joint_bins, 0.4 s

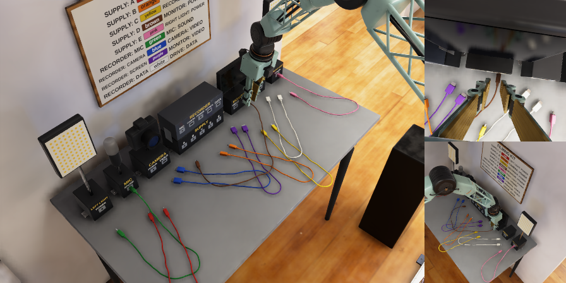R joints 15 61 78 6 32 -20, 993 -241 71, 18 0 -98, 0 -100 0, 28. Torso joints 221. Base. Camera 211 726 1168, 49 -46 -74, -72 -69 -4

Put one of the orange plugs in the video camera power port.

115 117 156 136 113 105 40 128 128 128 128
